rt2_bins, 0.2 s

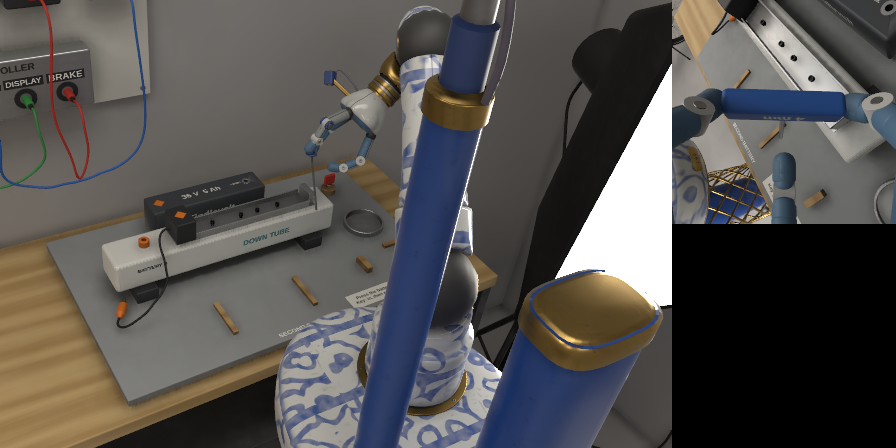R 518 -102 1035, -3 72 -69, 23 -66 -71, 68, tips 0 -52 146, 42 27 146, -20 12 142. Base. Camera -475 548 1797, 65 -46 -61, -50 -86 11

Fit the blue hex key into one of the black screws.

0 136 137 136 128 98 155 161 128 128 128 128 128 128 128 128 128 128 128 128
